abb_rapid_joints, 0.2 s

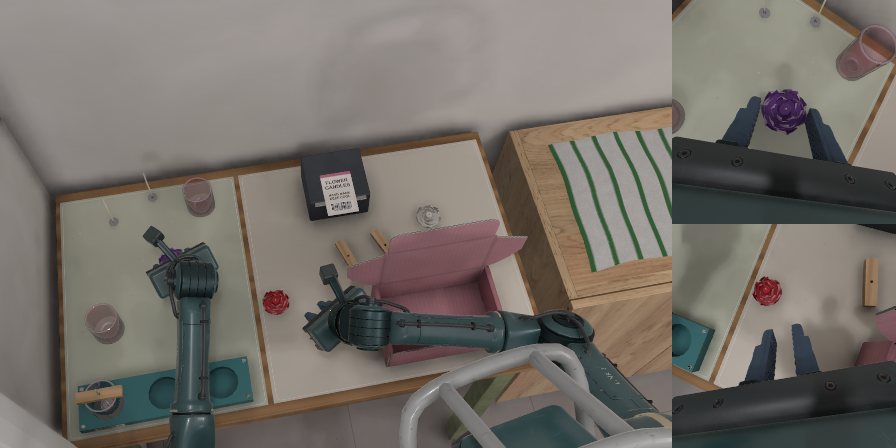R joints 53 2 -77 90 26 -76 48, 468 129 94, 48 29 -83, 54 -84 1, 19. L joints 30 26 -16 79 11 -71 32, 621 369 73, 57 23 -79, 36 -93 -1, 52. Torso joints 461. Base. Camera -2 217 1353, 45 -11 -89, -19 -98 2
T_ROB_R: MoveAbsJ [52.6,2.3,-76.6,89.7,26.4,-76.3,48.1], vmax, fine, tool0;
T_ROB_R: g_MoveTo 19.3;
T_ROB_L: MoveAbsJ [30.4,25.9,-15.7,79.4,11.0,-71.0,31.6], vmax, fine, tool0;
T_ROB_L: g_MoveTo 52.2;
Set_torso [460.7];
Set_base [0.0,0.0,0.0];

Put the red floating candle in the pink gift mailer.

T_ROB_R: g_MoveTo 17.0;
T_ROB_L: g_MoveTo 50.2;
